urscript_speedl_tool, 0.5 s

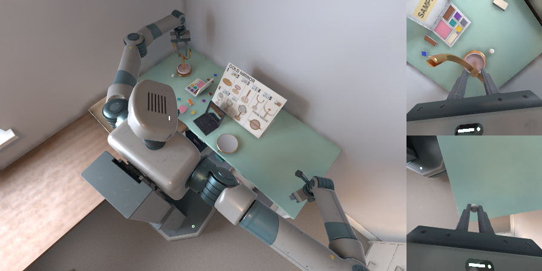R 480 1039 164, 0 100 0, 90 0 45, 21. L -148 950 1122, 0 100 0, -99 0 -14, 42. Base. Camera 1110, 0 89 45, 100 0 0

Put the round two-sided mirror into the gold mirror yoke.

speedl(in_tool([0.000, 0.000, 0.000, 0.00, 0.00, 0.00]), a=5) # right
rq_move(237) # right
speedl(in_tool([0.015, 0.007, -0.038, -0.03, 0.01, -0.08]), a=5) # left
rq_move(172) # left
set_base([0.000, 0.000, 0.000])
